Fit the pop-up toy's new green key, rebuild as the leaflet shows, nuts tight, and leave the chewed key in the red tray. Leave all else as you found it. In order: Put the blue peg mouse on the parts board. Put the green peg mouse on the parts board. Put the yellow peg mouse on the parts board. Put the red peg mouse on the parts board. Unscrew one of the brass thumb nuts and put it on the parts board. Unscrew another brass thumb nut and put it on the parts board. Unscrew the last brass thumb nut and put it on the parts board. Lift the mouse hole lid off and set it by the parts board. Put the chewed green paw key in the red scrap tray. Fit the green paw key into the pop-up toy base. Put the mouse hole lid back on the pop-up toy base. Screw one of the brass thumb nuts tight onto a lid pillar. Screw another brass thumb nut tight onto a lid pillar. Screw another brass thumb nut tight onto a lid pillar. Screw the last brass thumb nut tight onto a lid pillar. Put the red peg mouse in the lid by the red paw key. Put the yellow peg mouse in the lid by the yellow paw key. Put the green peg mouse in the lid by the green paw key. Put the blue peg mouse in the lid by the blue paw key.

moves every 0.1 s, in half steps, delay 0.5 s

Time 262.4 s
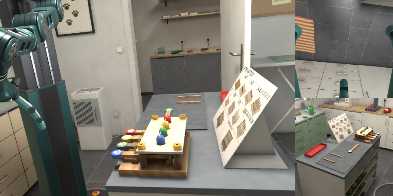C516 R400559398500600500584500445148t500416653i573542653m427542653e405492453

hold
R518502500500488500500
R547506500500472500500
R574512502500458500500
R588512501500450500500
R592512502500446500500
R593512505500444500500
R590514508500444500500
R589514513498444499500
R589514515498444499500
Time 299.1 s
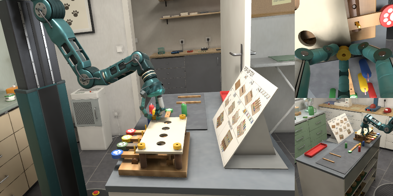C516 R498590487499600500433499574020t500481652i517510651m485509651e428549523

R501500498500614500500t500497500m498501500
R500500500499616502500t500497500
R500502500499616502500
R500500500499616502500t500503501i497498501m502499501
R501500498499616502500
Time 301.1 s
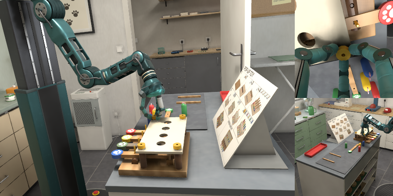C516 R498590488499600500436499577020t500480652i516509651m486508651e429549523

R501502498500616500500i501501499m498501499
R500500500500620500500t500499500m498501500
R500500500499618502500
R500500500500618503500t500503501i502501501m501499502
R498500499500618503500
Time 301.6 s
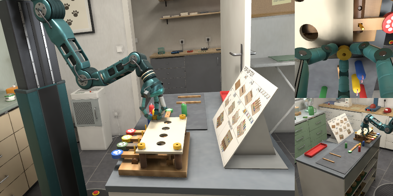C516 R499590488500600500436500576024t500479652i518511652m484509651e427549523

R498500499499592504500t500498501m503499501
R497500500500546503500t500501499i499499500m501499499
R499500502500488500500t500505498i494496498m505497497
R499500502500432500500t500510496i488493495m510494494
R499500502500396500500t500510496i488493495m510494495
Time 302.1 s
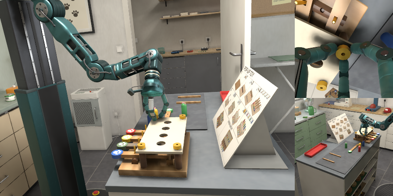C516 R499590488501600501535499594027t500478652i520512652m482510652e440542522

R499500502500384500500i491495496
R500498500500382500500
R500498500498384499500
R501500498500386497500
R501498498500384497500
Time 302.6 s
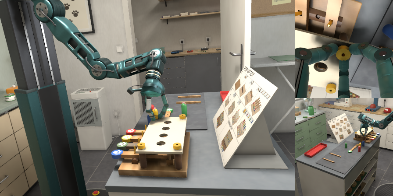C516 R499590488500600500535500594020t500480652i517510651m486508651e443540521

R501498498500410497500t500504498i496497498m504497498
R504498498500454497500t500499500i499500500m501500500
R504500498500512500500i501500500m499500500
R503500500500568500500t500498500i501500500m499501500
R503500500500604500500t500497500i501501499m499501499
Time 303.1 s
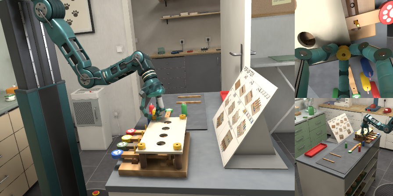C516 R498590488499600501436499577020t500480652i517510651m486508651e429549523

R501500498500616500500t500498500
R501500498499618502500
R500500500499618502500
R500498500499620502500t500503501i499499502m501499502
R498498499500620503500
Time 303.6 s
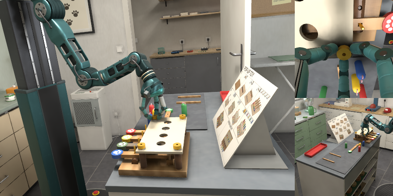C516 R499590488500600501436500577024t500479652i518511652m484509652e427549523

R498498499499592504500t500499500i498499501
R498500499499546504500t500498500i496498500
R500500500499488502500t500504499i496498498m504498498
R499500502500432500500t500509497i492496496m508495495
R497500500500396500500t500512495i489493493m512493493
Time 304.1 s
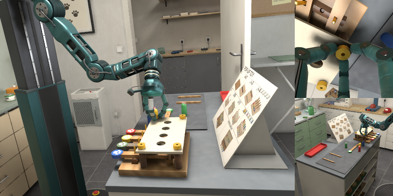C516 R499589488501600501535499594025t500477652i519511652m484509652e440542522

R497500500500384500500t500509496i491495495m510494495
R498498499500384500500t500510497i490494495m510494495
R498498499501384498500t500509496
R500498497500382497500
R501500498500384497500
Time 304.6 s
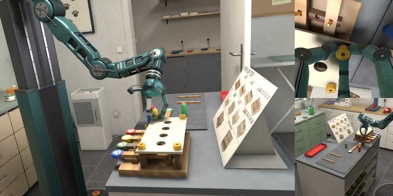C516 R499590488500600500535500594020t500479652i516509652m486508652e443539521

R503498497500410497500t500505498i495497497m505497497
R503498497500454497500t500500501i499500500m500500501
R504498498500512497500t500499500i501500500m499500500
R504498498500568500500t500498500i501501500m499501500
R504500498500604500500t500498500i502501500m499501499
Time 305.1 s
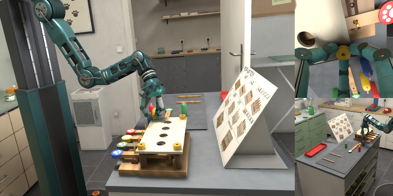C516 R498590488499600500436499576019t500480652i516509651m487508651e429549523

R503500500500616500500t500497500i502501500m498501499
R503500500500618500500t500498500i502501500
R501500498500618500500t500499500
R500500500499616502500t500504500i497498500m502499501
R500500500499616502500
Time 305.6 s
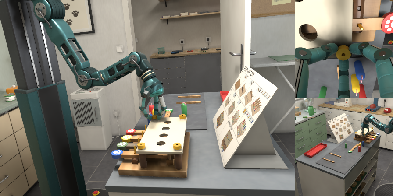C516 R498589488499600500436499577024t500478652i518510652m484509652e427549523

R500498500499590502500t500504501
R500498500499546502500t500501500i501500500m501500500
Rt500504498i496498498m505497497
R500500500t500507496i491495495m510494494
Rt500509495i489493494m512493493
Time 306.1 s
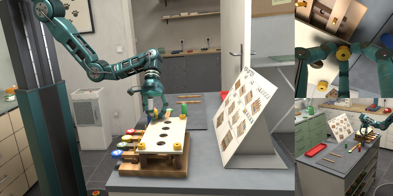C516 R499590488501600500535500594025t500478652i518511652m483510652e440542522

R500498500503474500500i490494495
R499498502503430500500
R499498502500398500500t500505498i495497498m506496497
R499498502498386499500t500506498i494497498m507496497
R497498500498384499500t500507497i493496496m508495496
